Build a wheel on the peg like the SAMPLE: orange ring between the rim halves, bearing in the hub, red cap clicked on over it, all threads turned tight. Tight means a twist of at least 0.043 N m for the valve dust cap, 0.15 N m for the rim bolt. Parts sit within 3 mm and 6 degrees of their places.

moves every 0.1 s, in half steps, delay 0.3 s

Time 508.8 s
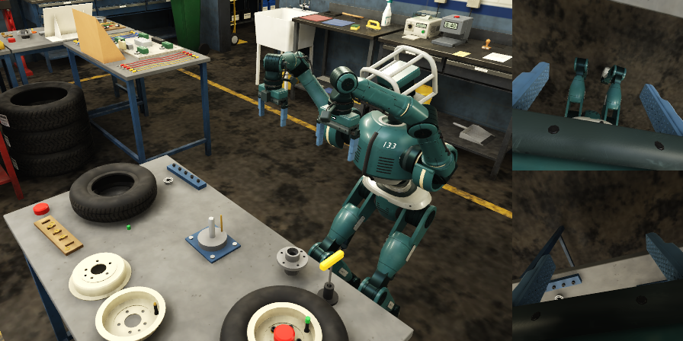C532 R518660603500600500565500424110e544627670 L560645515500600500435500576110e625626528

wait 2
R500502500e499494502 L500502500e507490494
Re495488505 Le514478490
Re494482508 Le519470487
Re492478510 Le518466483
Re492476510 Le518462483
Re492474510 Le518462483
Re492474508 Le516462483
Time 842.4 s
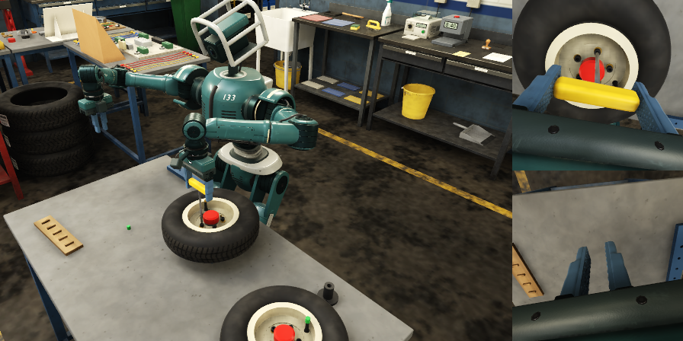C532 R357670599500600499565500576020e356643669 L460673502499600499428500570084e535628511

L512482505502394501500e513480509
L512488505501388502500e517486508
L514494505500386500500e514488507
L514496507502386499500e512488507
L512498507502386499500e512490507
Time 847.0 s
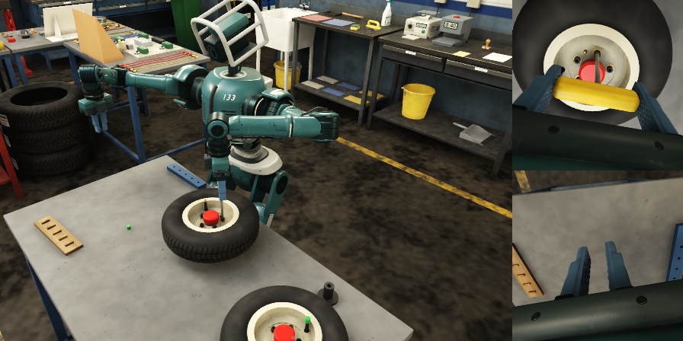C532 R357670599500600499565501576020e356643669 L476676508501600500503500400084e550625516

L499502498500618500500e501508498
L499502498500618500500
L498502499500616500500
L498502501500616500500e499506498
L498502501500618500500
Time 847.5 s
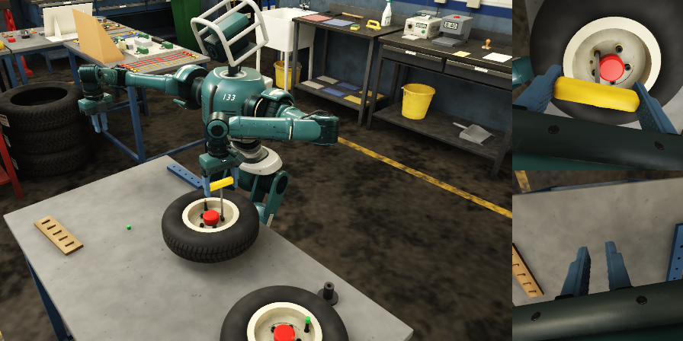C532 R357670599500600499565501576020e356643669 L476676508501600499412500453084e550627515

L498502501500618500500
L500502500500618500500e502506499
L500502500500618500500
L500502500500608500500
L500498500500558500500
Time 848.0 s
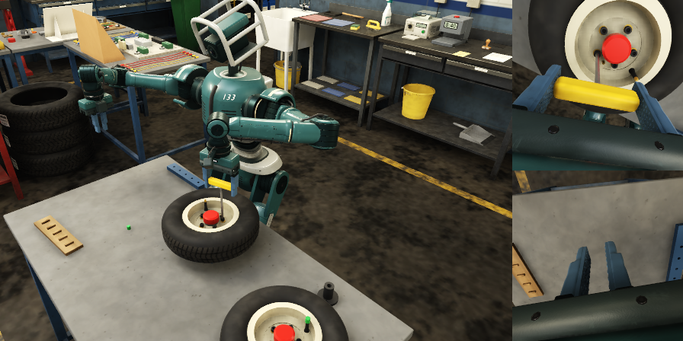C532 R357670599500600499565501576020e356643669 L475676508500600499418500557084e550629514

L499494498500508500500
L500488500500492500500
L500484500500486500500
L500488500500450500500e497486503
L499492498500408500500e499484504
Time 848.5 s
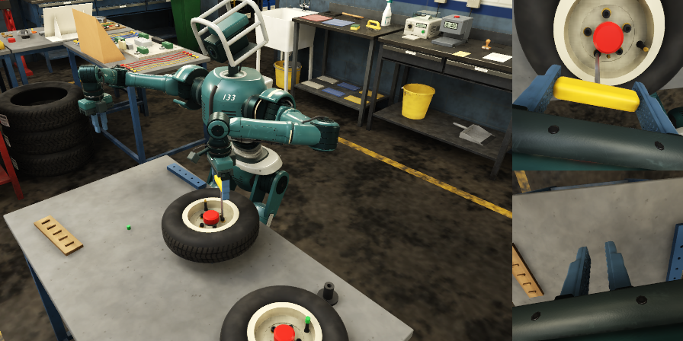C532 R357670599500600499565500576020e356643669 L475675508499600500462499592084e550631514

L500496500500388500500e499490502
L500498500500384500500
L500500500500384500500
L502500499500384500500e499488504
L502500499500384500500
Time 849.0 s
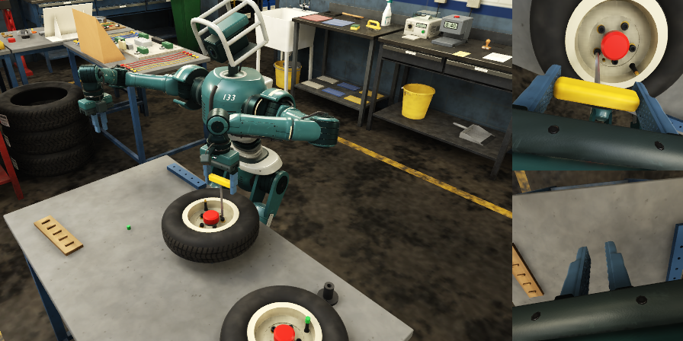C532 R357670599500600499565501576020e356643669 L475673508500600500411500546084e550628515

L502498499500384500500
L500500500500384500500
L501500502500384500500e499490502
L501500502500384500500
L501500502500384500500e499486504
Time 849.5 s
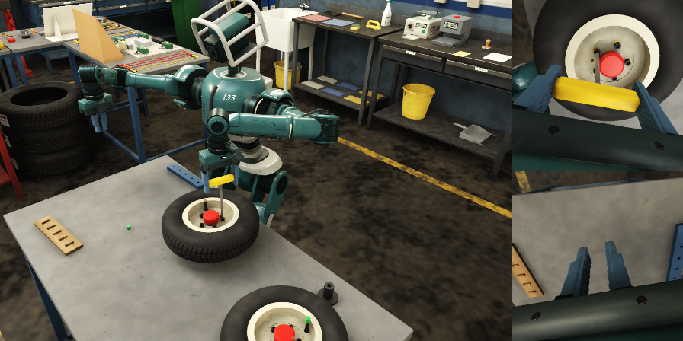C532 R357670599500600499565501576020e356644669 L476673508500600500419500442084e550626515

L500500500500382500500
L500498500500384500500
L501500502500384500500e499490504
L501500502499384498500
L499498502499384498500
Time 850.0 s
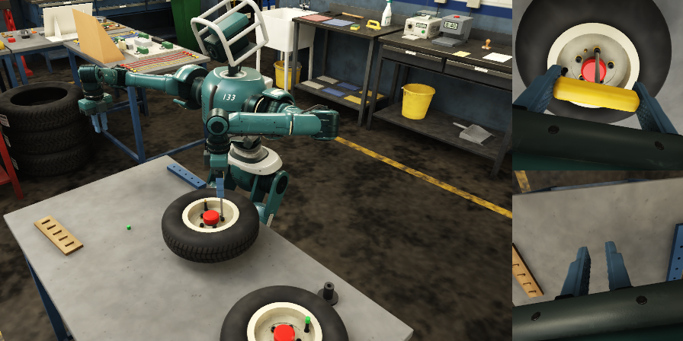C532 R357670599500600499565501576020e356643669 L476673508501600500515500401084e550623516

L498500501500382500500e501488504
L500500500500384500500
L500500500500384500500
L498500501500384500500e500486506
L498500501500384500500
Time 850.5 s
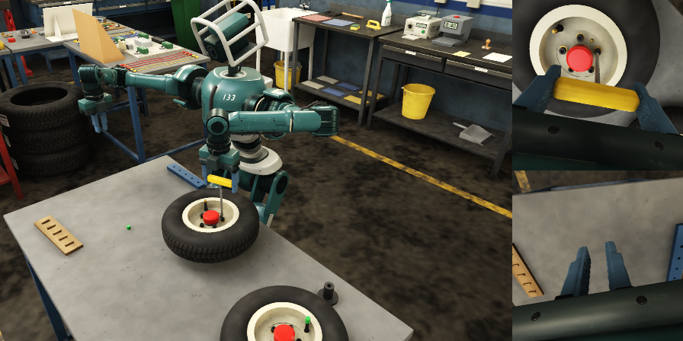C532 R357670599500600499565501576020e356643669 L476673508500600501595500468084e550621517

L500498500500384500500
L500500500499392498500e500486506
L500500500499432498500
L498498501500476500500
hold
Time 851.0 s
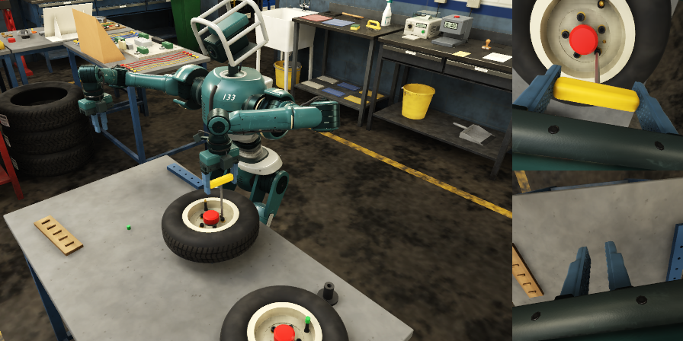C532 R357670599500600499565500576020e356643669 L475673509499600501572500569084e550618519

hold
L502506499
L502514499
L502516499500502500500
L500514500500512500500
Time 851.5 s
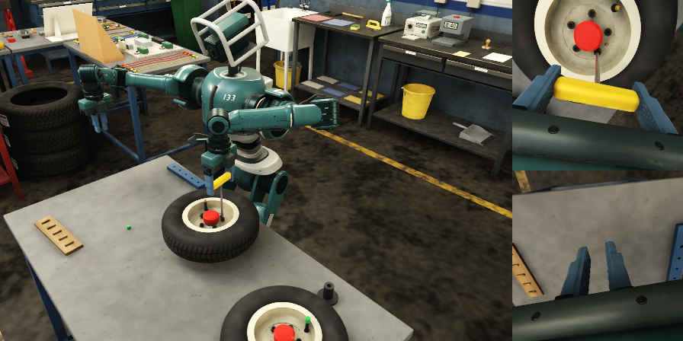C532 R357670599500600499565501576020e356643669 L475673509499600501557500582084e550616519

L500508500500552500500
L502502499500594500500
L502504499500614500500e501510496
L502504499500618500500
L502504499500618500500
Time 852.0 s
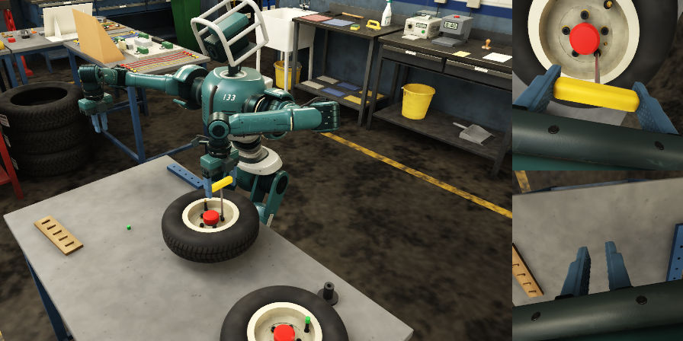C532 R357670599500600499565501576020e356643669 L475676509499600501576500564084e550618518

L502504499500618500500e499510496
L502504499500618500500
L502504499500618500500
L501504498500618500500e499510496
L501504498500618500500
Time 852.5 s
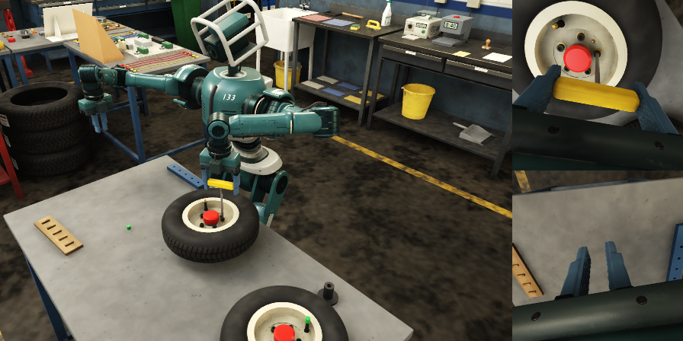C532 R357670599500600499565500576020e356643669 L476676509500600501592500461084e550621517

L501504498500618500500
L501504498500618500500e499508498
L499504498500618500500
L499504498500618500500
L499504498500618500500e499504498
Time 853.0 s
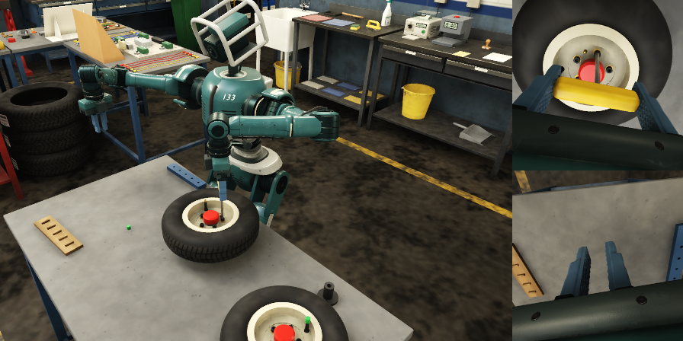C532 R357670599500600499565501576020e356643669 L476676508501600500505500400084e550624516

L499504498500620500500
L499504498500620500500
L499504498500616500500
L500504500500618500500e499506498
L500504500498618501500
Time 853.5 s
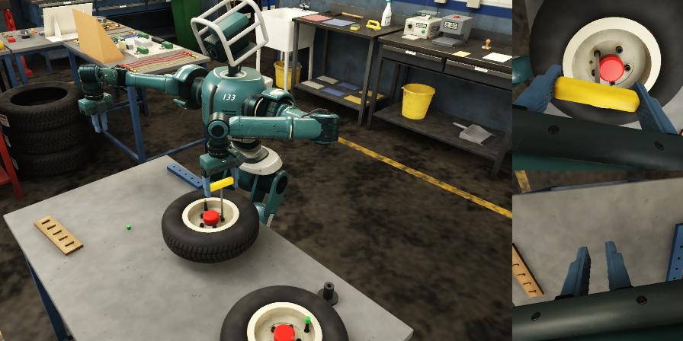C532 R357670599500600499565501576020e356643669 L476676508500600499413500451084e550626516

L498504501498618501500
L498504501499618498500
L500504500499618498500e498504499
L500502500500608500500
L500500500
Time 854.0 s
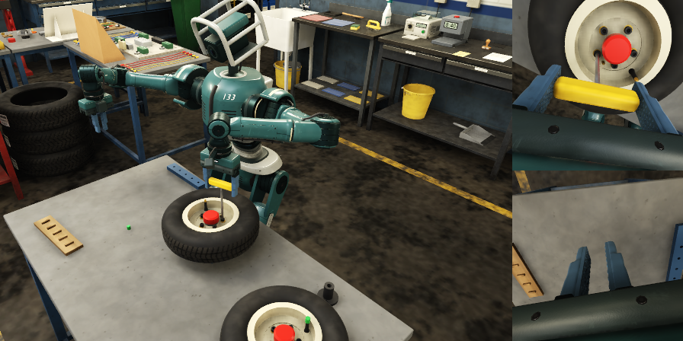C532 R357670599500600499565501576020e356643669 L475676508499600499418500557084e551629515

L499494498500508500500
L499488498500492500500
L500484500500486500500
L500488500498450501500
L500492500500408500500e499490502
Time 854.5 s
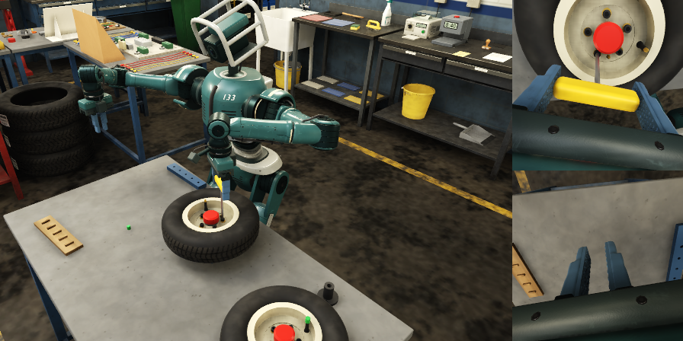C532 R357670599500600499565500576020e356643669 L475676508499600500461499592084e551630515

L502496499500388500500e499486504
L502500499500384500500
L500500500500384500500
L500500500500384500500e499488502
L502500499500384500500
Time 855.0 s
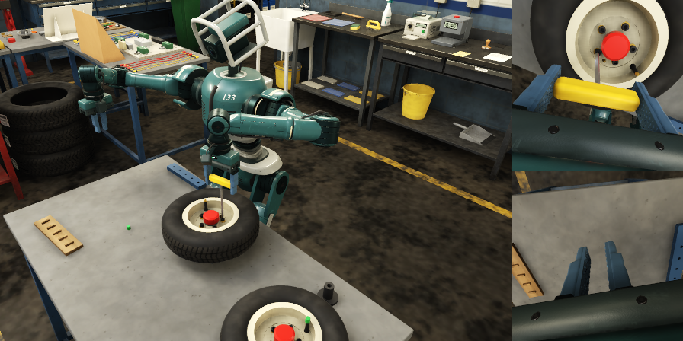C532 R357670599500600499565500576020e356643669 L476673508499600499411500545084e550627515

L502500499500384500500
L502500499500382500500e499492502
L501498502500384500500
L501498502500384500500e501488504
L500500500500384500500
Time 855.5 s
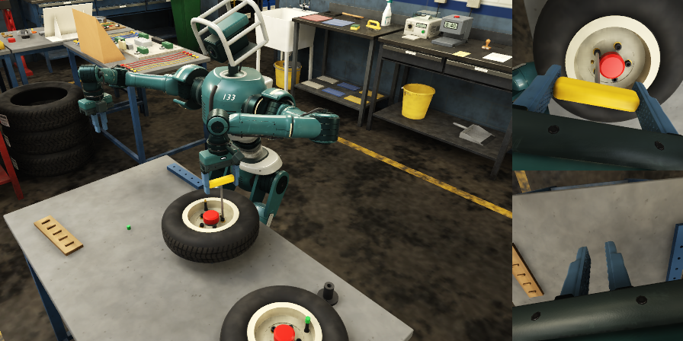C532 R357670599500600499565501576020e356643669 L476674508501600499419500442084e550625516

L500500500500384500500
L501500502500384500500e502488506
L501500502500384500500
L499498502498382501500
L498500501500382500500e499488504
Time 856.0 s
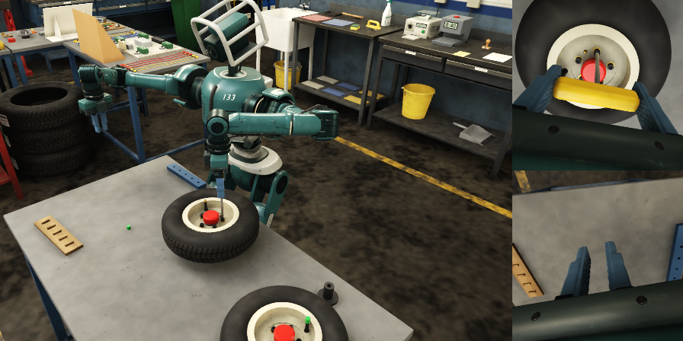C532 R357670599500600499565500576020e356643669 L476673508501600501515501401084e550623516

L498500501500384500500
L498498501500384500500
L501500502500384500500e500486506
L500500500500382500500
L498500501500384500500
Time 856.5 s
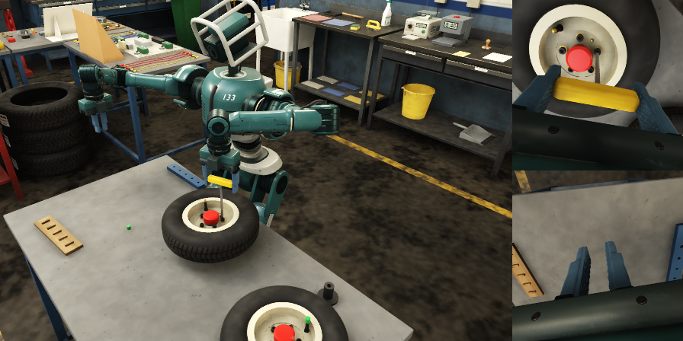C532 R357670599500600499565501576020e356643669 L476673508500600501595500468084e550620518

L498500501502384499500e500502500
L500500500502392499500
L499500498500432500500
hold
hold
